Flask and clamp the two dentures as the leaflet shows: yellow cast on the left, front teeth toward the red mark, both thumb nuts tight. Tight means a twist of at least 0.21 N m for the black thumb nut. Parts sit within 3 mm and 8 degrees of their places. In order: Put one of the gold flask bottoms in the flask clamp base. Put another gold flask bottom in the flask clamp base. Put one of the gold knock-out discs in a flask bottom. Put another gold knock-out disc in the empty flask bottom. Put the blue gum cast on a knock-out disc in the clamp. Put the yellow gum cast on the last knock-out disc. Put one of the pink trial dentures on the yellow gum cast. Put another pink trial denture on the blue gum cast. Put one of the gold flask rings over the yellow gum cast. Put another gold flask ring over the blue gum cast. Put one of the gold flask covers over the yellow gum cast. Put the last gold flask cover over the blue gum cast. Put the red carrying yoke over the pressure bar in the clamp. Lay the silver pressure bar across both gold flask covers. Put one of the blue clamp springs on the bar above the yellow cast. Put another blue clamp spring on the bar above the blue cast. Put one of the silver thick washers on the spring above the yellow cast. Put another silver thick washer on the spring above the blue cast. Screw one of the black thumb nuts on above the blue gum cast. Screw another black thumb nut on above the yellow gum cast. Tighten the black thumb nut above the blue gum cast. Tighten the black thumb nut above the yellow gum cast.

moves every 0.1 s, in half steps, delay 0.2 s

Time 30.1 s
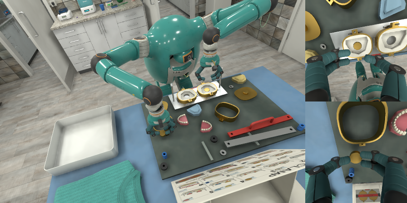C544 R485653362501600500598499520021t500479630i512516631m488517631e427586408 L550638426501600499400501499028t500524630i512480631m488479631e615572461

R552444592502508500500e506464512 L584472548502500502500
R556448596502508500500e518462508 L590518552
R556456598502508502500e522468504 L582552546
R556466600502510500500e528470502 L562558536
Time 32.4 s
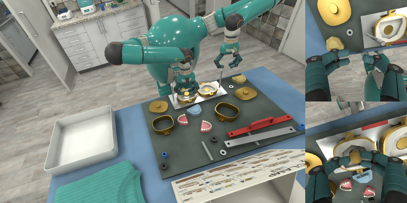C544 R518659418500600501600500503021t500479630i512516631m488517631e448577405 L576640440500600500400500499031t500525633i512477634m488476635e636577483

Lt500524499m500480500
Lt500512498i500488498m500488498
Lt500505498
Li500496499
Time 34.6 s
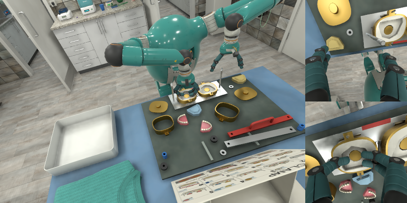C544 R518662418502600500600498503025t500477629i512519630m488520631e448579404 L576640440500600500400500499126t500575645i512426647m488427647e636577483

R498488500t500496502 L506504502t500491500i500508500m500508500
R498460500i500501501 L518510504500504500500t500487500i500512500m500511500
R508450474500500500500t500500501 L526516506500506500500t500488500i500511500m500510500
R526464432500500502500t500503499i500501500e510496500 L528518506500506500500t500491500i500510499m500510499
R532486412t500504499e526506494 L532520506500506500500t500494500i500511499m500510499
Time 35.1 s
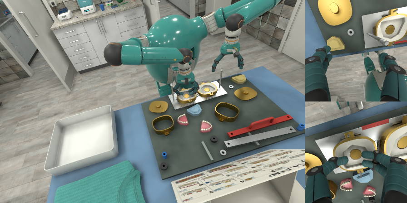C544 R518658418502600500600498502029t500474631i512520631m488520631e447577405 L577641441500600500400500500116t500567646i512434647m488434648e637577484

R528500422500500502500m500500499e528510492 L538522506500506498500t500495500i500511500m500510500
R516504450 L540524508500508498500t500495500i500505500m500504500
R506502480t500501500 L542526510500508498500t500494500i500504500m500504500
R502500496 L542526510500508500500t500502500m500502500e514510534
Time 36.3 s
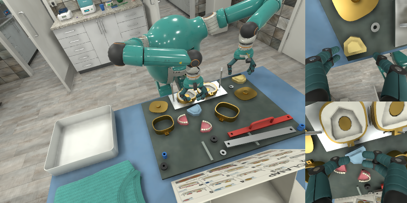C544 R524654399500600500600500502025t500478630i512521631m488520630e452578404 L597654444501600500401501513082t500550646i512452647m488452647e646585499

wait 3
Rt500499502i500502502m500502502
Rt500488511i500513511m500513511
Rt500469517i500532517m500533517
Rt500456513i500541514m500541514
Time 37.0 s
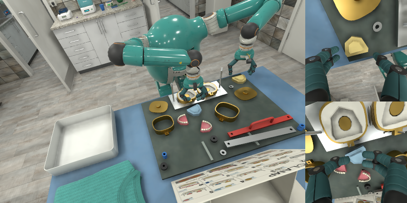C544 R524654399500600500600500502026t500478630i512521631m488520631e452578404 L597655445501600500401501513082t500550645i512451647m488451647e646586499

Rt500463505i500536505m500536505
Rt500476499i500520500m500521500
Rt500489498i500513498m500513498
Rt500495499i500507499m500507499
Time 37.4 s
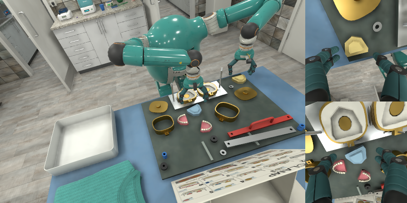C544 R524654399500600500600500502115t500433647i512565648m488565648e452578404 L597655444501600500401501513082t500550645i512451647m488451647e646586499

hold
R500500498500502500500t500509500i500491500m500491500
R498500492500508498500t500512500i500488500m500488500
R498500488500514498500t500511499i500490499m500489499
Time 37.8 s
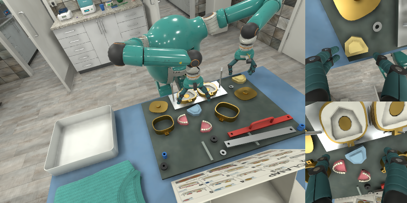C544 R524654399500600500600500502126t500425646i512574647m488574647e452578404 L597655444501600500401501513082t500550645i512451647m488451647e646586499

R498502488500516500500t500508499i500490499m500490499
R500502488500516500500t500506500i500489500m500488500
R500500488500514500500t500506500i500489500m500494500
R498500488500514498500t500506500i500495500m500494500
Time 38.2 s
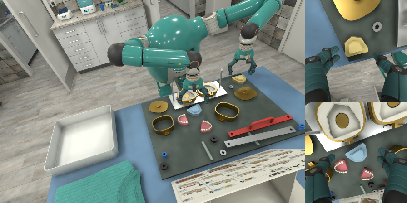C544 R524654397500600500600500491099t500441646i512557647m488556646e451579404 L597655444501600500401501513082t500550645i512451647m488451647e646586499

R498502490500512498500t500507500i500496500m500496500
R498504490500510500500t500498500m500497500
R500506492500508500500t500504500i500492500m500492500
R500506494500508500500t500503500i500499500m500499500
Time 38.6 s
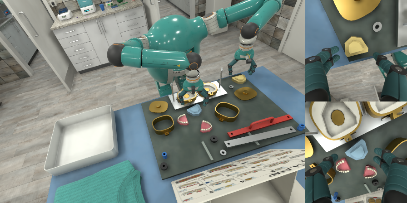C544 R524654395501600500599499483087t500447646i512551647m488551646e450579404 L597655444501600500401501513082t500550645i512451647m488451647e646586499

R498506496498506500500i500498500m500498500
R498506496498506500500i500503500m500502500
R500506494500508498500i500502500m500502500
hold
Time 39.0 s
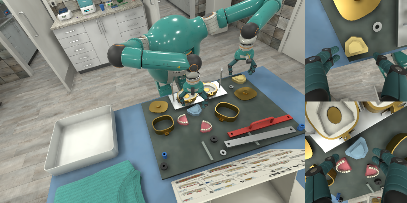C544 R523656393501600499597499477081t500449646i512547647m488547646e451580404 L597655444501600500401501513082t500550645i512451647m488451647e646586499

R500502498500502500500
hold
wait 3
R498520498 L498520500500502498500
R498540498e506514494 L496540500
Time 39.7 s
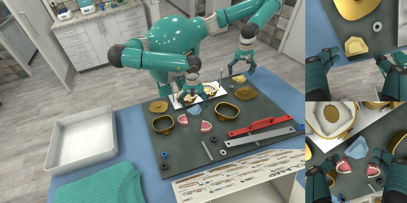C544 R523656393501600500597499475083t500449646i512549647m488549646e450580403 L597655444501600500401501513082t500550645i512451647m488451647e646586499

R498542500e504514494 L498542500500500498500
R500528500e504508496 L500528500
R500514500 L500516502
hold
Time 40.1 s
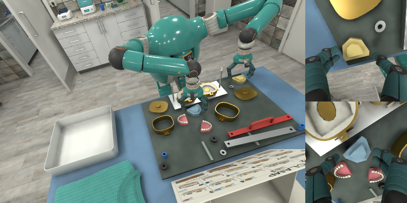C544 R523663392501600500597499475083t500449646i512549647m488549646e451582402 L597661444503600500401503513082t500550645i512451647m488451647e646588497

hold
Rt500505500i500496500m500495500 Lt500495500i500504500m500504500
Rt500506500i500495500 Li500505500
Rm500495500 Li500505500m500504500
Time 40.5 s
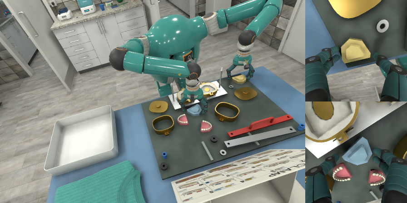C544 R523664392501600499597499475081t500450646i512548647m488548646e451583402 L597663445503600500401503513081t500549645i512451647m488452647e646588496

Ri500495500m500495500 Lt500498500i500505500m500505500
Ri500495500m500495500 Li500505500m500505500
Rt500501500i500500499m500495500 Lt500498500i500505500m500505500
Rt500502500i500501500m500495500 Lt500496500i500501500m500505500
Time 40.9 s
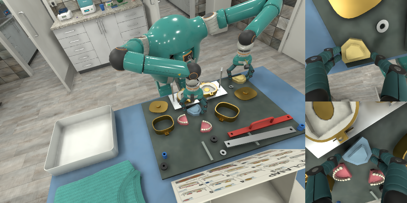C544 R523664392501600499597498475071t500455646i512543647m488542646e451583402 L597663445503600500401503513071t500545645i512457647m488457647e646588496

Rt500504500m500495500 Lt500495500i500499500m500505500
Rt500500499m500495500 Lt500494500i500505500
Rt500512498i500490499m500491499 Lt500481497i500516498m500515498
Rt500526495i500479497m500481496 Lt500468492i500526495m500525495
Rt500537491i500472495m500473494 Lt500464490i500528494m500529493
Rt500535491m500473494 Lt500463489i500529493m500530492
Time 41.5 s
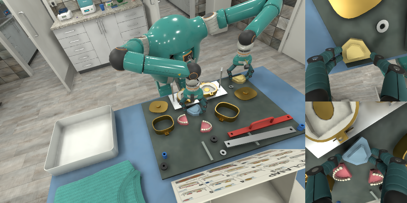C544 R523664392501600499597499475065t500457645i512542646m488537646e451583402 L597663445503600500401503513065t500542645i512460646m488460647e646588496

Rt500537489i500470494m500470493 Lm500530493
hold
hold
R500474500
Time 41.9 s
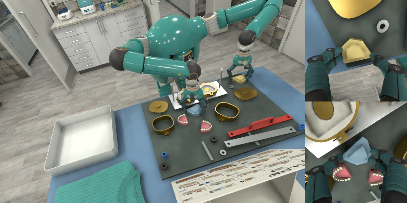C544 R523664392501600499597499475063t500459645i512542646m488537646e451583402 L597663445503600500401503513064t500541645i512460646m488460647e646588496

R500444502
R500412504500488500500
R498400510500470502500
R498432516500442502500e492476512
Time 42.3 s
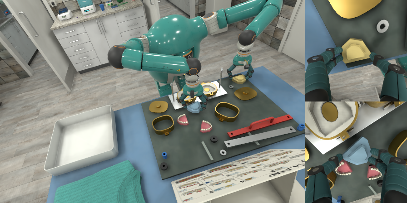C544 R523657393501600500597499476063t500459645i512542646m488537646e451581403 L597663445503600500401503513064t500541645i512460646m488460647e646588496

R498474524500418502500e492494504
R496498526498408502500e494506498
R496502526498406502500e494506498
R496502528500404502500e496506498
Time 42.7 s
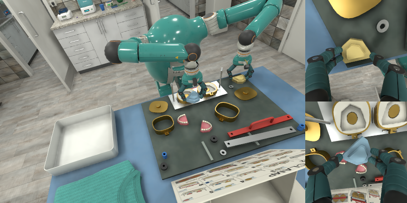C544 R523645397501600500597499523063t500459645i512542646m488537646e449576405 L597663445503600500401503513064t500541645i512460646m488460647e646588496

R496502528502404502500
R496500528500404502500
R496502528500406502500
R496502528500406502500e498510496
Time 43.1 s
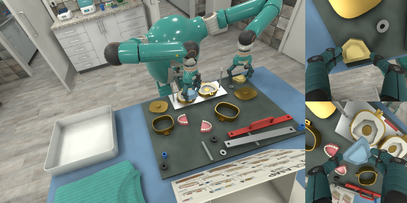C544 R522645403500600500552500586063t500459645i512542646m488537646e447579404 L597663445503600500401503513064t500541645i512460646m488460647e646588496

R498504528502404500500e498506498
R498502528502404500500e500506498
R496502528500404502500e498508496
R496502528500404502500e502508496
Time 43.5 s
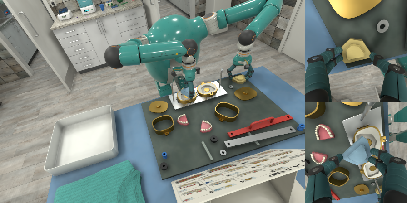C544 R521646409500600500492500600063t500459645i512542646m488537646e447580404 L597663445503600500401503513064t500541645i512460646m488460647e646588496

R496504528502406502500
R496508526502410500500
R498516522502418500500
R498530514500450500500
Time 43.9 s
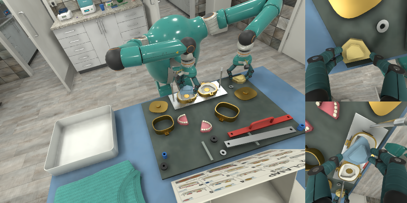C544 R520646415499600501429499571063t500459645i512542646m488537646e447583403 L597663445503600500401503513064t500541645i512460646m488460647e646588496

R498538506500482500500e504512496
R498528502500496500500e504508498
Re502502500
hold
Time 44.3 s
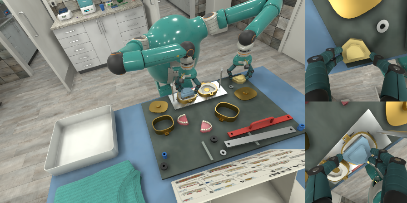C544 R520653417499600501411499546063t500459645i512542646m488537646e448587401 L597663445503600500401503513064t500541645i512460646m488460647e646588496

hold
hold
hold
R502506498502500502500
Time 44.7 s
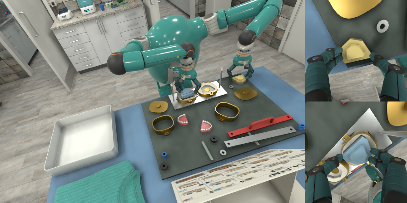C544 R520653417499600500411499546063t500459645i512542646m488537646e448587401 L597663445503600500401503513064t500541645i512460646m488460647e646589497

R502512498504498502500
R500514500502498502500
R500512500
R500508500
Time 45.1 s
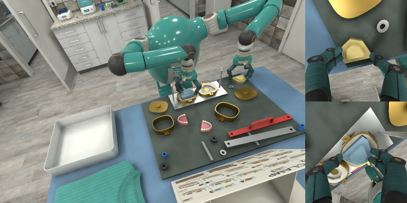C544 R520655417498600502411497545063t500459645i512542646m488537646e449588401 L597663445503600500401503513064t500541645i512460646m488460647e646589497

hold
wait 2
R500500500t500519497i500485498m500485497
Rt500501500i500500501m500499500
Rt500499500i500501500m500501500
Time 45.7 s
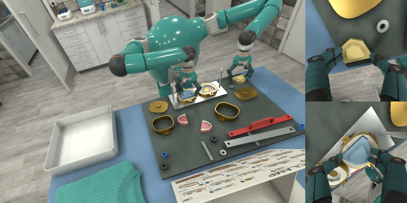C544 R520657417498600502411497545063t500459645i512542646m488537646e449589401 L597663445503600500401503513064t500541645i512460646m488460647e646589497

Rt500498500i500502500m500502500
Rt500497500i500503500m500503500
hold
Rt500499500i500500499m500504500
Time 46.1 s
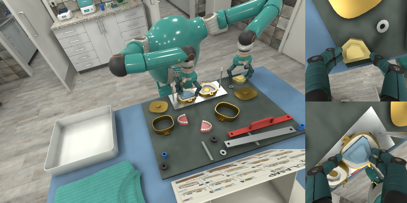C544 R520657417498600502411497545068t500457645i512544647m488539646e449589401 L597663445503600500401503513064t500541645i512460646m488460647e646589497

Ri500499500
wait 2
R500470500i500499500m500501500
R500444498500506500500t500499500i500501500m500502500 L500494500
R504450486500538500500i500501500 L500474500
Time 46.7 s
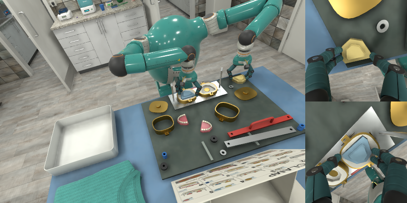C544 R520654417498600502411497545072t500455645i512545647m488543646e449588401 L597663445503600500401503513064t500541645i512460646m488460647e646589497

R508476472500570502500i500501500m500501500e502478506 L498452498500496500500e496478508
R508492462498588502500e504482506 L486432492500474500500e490468498
R508502462498592500500e504488504 L472420486500446500500e484464484
R508508464498594500500 L460424480500424500500e478466468
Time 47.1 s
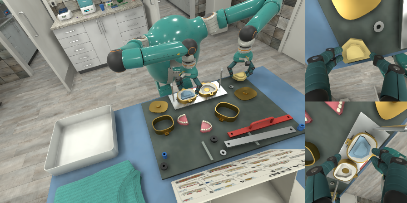C544 R521647413498600502431497573074t500454645i512545647m488545646e448584402 L597656444503600500401503510064t500541645i512460646m488460647e646587498

R510506462496594500500 L454428478498414502500e474466464
R510508462498594502500 L452432476498410502500e470462464
R510506462498594500500 L454434478500408502500e466460464
R510506464498594500500 L452436478500408502500e464458466
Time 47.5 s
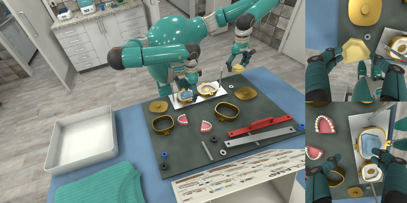C544 R523649405498600502494498600074t500454645i512545647m488545646e449582403 L588640440502600500411502455064t500541645i512460646m488460647e641579492

R508506462498594500500 L452438476500408500500e462456468
R508508462498594500500 L454448476500408500500e460460470
R510506462498592500500 L454460476500410502500e460464472
R510506464498592500500 L454472478500410502500e460466474
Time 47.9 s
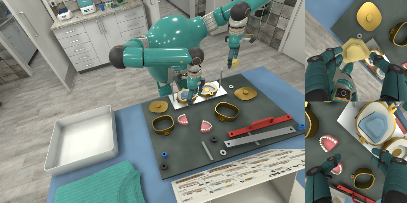C544 R525650396499600502566500575074t500454645i512545647m488545646e452581403 L576626435501600501466501406064t500541645i512460646m488460647e631568484

R508504462496594500500 L452482478500408500500e458466474
R508508464498594500500 L452494478500408500500e458472472
R510506464498594500500 L454502476500410500500e458474474
R510506462498594500500 L454508478500408502500
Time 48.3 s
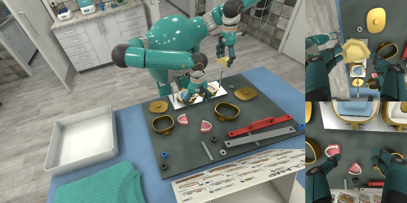C544 R527652388499600501597501524074t500454645i512545647m488545646e455580403 L568622431501600501524501403064t500541645i512460646m488460647e625562479

R508506462498592500500 L454512478500408502500e464494468
R508506462498592498500 L454512478502408502500
R510506464498592498500 L454520478502412502500
R510506464498594498500e520496502 L460548480502422500500
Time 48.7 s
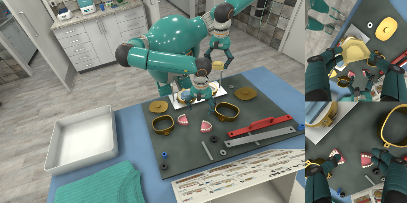C544 R528653380499600501590501456074t500454645i512545647m488545646e459580403 L557624426499600501580501440064t500541645i512460646m488460647e616558473

R508506464500594500500e522498502 L468582486502436500500
R510506462500592500500e524500502 L482606492500462500500
R508510464498586500500e524500502 L494606498
R508512476498562500500 L500584502
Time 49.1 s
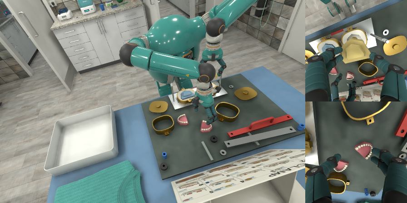C544 R530654373499600501541501409074t500454645i512545647m488545646e463580403 L549637422499600502599502488064t500541645i512460646m488460647e607558466

R504514486500534498500 L500552502500500502500
R500510496500516498500 L500524500
L500508500
R500500500
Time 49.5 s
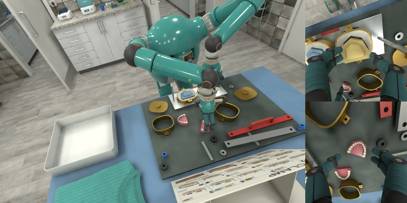C544 R531657368500600500503500400074t500454645i512545647m488545646e467581402 L549652422498600502600502491064t500541645i512460646m488460647e606564460

hold
hold
hold
R500522500500498502500 L498504502
R500542498 L498510504498500500500
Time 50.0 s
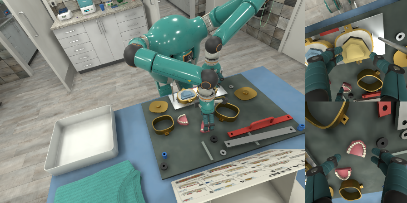C544 R531657368500600500502500400074t500454645i512545647m488545646e467581402 L549653422498600501600502490064t500541645i512460646m488460647e606565460

R500544498498500502500 L500514502
R500532498 L500512500
R500516502 L500508500
hold
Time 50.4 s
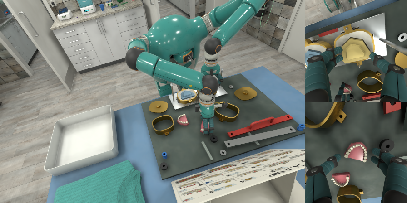C544 R531665367499600500502500400074t500454645i512545647m488545646e468585401 L549655423498600501600502490064t500541645i512460646m488460647e606565460

R500500500
hold
Rt500505500i500496500m500496500 Lt500472494i500523496m500523496
Ri500495500m500495500 Lt500490499i500508499m500508499
Rt500505500i500495500m500495500 Lt500501500i500499500m500499500
Rt500505500i500495500m500495500 Lt500502500i500498500m500498500
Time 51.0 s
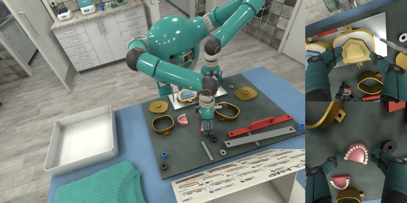C544 R531666368499600499502499400070t500456645i512544647m488543646e468586401 L549656423498600501600502490064t500541645i512460646m488460647e606565459

Rt500505500i500495500m500495500 Lt500503500i500497500m500497500
Rt500505500i500495500m500495500
Rt500505500i500495500m500495500 Lt500502500
Rt500500501i500499500m500499500
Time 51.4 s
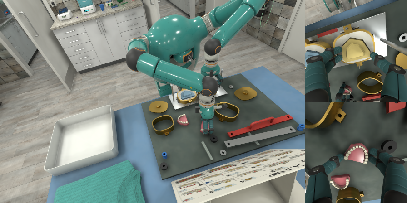C544 R531666368499600499502499400059t500462645i512538647m488537646e468586401 L549656423498600501600502490070t500544645i512458646m488458647e606565459

Rt500513498i500490499m500491499 Li500499500m500499500
Rt500526493i500481496m500481496
Rt500536487i500473493m500473493
Rt500531489i500476494m500476494
Rt500532489i500474493m500474493
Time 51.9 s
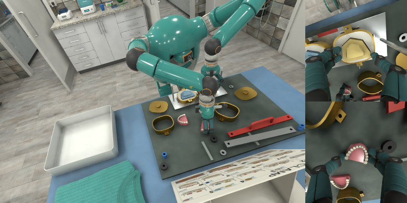C544 R531665368499600499502499400051t500466645i512534646m488534646e468586401 L549656423498600501600502490072t500545645i512456646m488456647e606565459

Ri500473493m500473493
Rt500533488m500472493
Ri500472492m500472492 L502498500t500504500i500496500m500496500
L508480498t500512500i500487500m500487500
R498500500 L520462494t500519500i500481500m500481500
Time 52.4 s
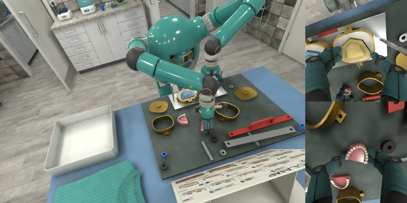C544 R531666368499600499502499400050t500467645i512534646m488534646e468585401 L549655423498600501600502490074t500546645i512455646m488455647e606565459

R500482504502496500500 L554462486
R502462512502486500500 L590472480500502498500
R512452536500458500500t500532487m500470491e492470510 L608478476
R518452564500430500500e490466512 L612478474500500498500t500501500
